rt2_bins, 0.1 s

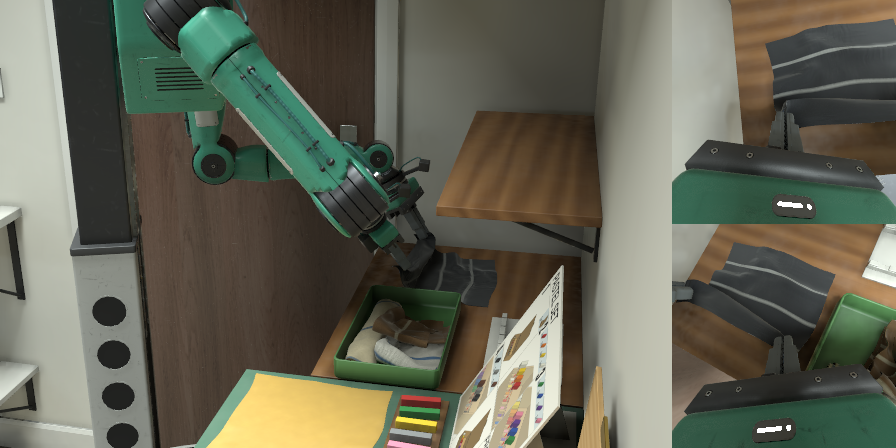R 485 -12 875, 56 13 -82, 22 -98 0, 2. L 570 177 865, 48 -19 -85, -60 -78 -17, 2. Base. Camera 113 -1744 1629, 12 93 -35, 99 -13 -1

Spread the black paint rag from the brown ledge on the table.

0 123 131 123 127 133 131 248 123 130 124 130 133 127 248 128 128 128
